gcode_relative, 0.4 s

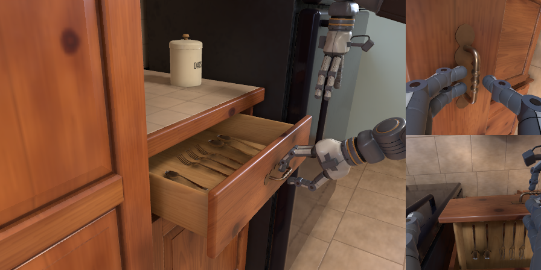R 596 -305 237, 0 0 -100, 0 100 0, 126, tips 0 -75 146, 12 74 147, -12 74 147. L 621 -119 56, 82 0 -57, -57 -1 -82, 19, tips 0 21 145, 12 -16 145, -12 -16 145. Camera 408 579 426, 52 -77 -37, -82 -57 2

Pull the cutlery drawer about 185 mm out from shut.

T1 G91 G1 X0.1 Y0.1 Z0.0
T2 G91 G1 X-38.5 Y-10.6 Z27.1 A0.0 B0.0 C0.0 S50.7
T2 M100 (thumb) 0.0 0.1 0.3
T2 M100 (index) 0.0 -5.4 1.3
T2 M100 (middle) 0.0 -5.4 1.3
